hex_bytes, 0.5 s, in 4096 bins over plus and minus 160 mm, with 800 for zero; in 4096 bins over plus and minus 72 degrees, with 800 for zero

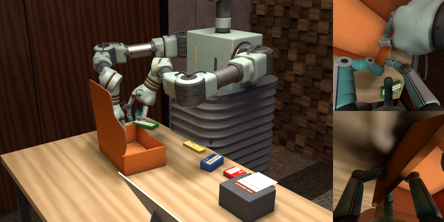R -218 623 1395, -2 100 -7, 50 -5 -87, 5, tips 0 -15 144, 5 5 141, -7 4 142. L -145 548 1437, -52 86 0, -86 -52 1, 10, tips 0 0 146, 16 -9 109, -17 -10 109. Base. Camera 657, 0 34 94, 100 1 0

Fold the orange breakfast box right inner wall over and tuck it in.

800800800800800800FFF80080080080080080080080080080579E894800800800EEA800800800800800800800800800800800800
